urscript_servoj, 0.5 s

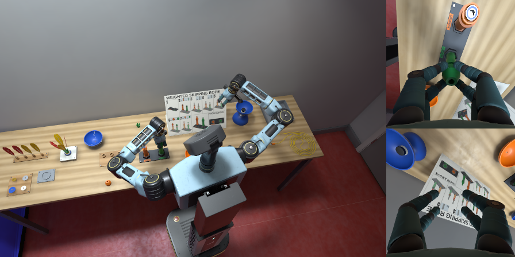R joints 99 75 -86 105 -87 86 97, 492 -346 322, 24 10 -97, -39 92 0, 42, tips 19 -29 131, 19 29 131, -19 29 131, -19 -29 131. L joints 59 34 -69 104 -115 98 67, 444 104 149, 1 0 -100, 100 6 1, 8, tips 19 12 130, 19 -12 130, -19 -12 130, -19 13 130. Torso joints 767. Base. Camera -336 275 1541, 49 -25 -84, -39 -92 4
servoj([1.7256, 1.3148, -1.5000, 1.8392, -1.5142, 1.5092, 1.7013]) # right
rq_move(159) # right
set_thumb([0.019, -0.029, 0.131]) # right
set_index([0.019, 0.029, 0.131]) # right
set_middle([-0.019, 0.029, 0.131]) # right
set_ring([-0.019, -0.029, 0.131]) # right
servoj([1.0226, 0.5850, -1.1980, 1.8145, -2.0048, 1.7098, 1.1752]) # left
rq_move(237) # left
set_thumb([0.019, 0.012, 0.130]) # left
set_index([0.019, -0.012, 0.130]) # left
set_middle([-0.019, -0.012, 0.130]) # left
set_ring([-0.019, 0.013, 0.130]) # left
set_torso([0.767])
set_base([0.000, 0.000, 0.0000])

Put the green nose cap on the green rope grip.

servoj([1.7250, 1.3117, -1.5004, 1.8355, -1.5144, 1.5089, 1.7006]) # right
rq_move(160) # right
servoj([1.0170, 0.5837, -1.2038, 1.8051, -2.0114, 1.6981, 1.1692]) # left
rq_move(236) # left
set_thumb([0.019, 0.013, 0.130]) # left
set_middle([-0.019, -0.013, 0.131]) # left
set_base([0.000, 0.000, -0.0002])
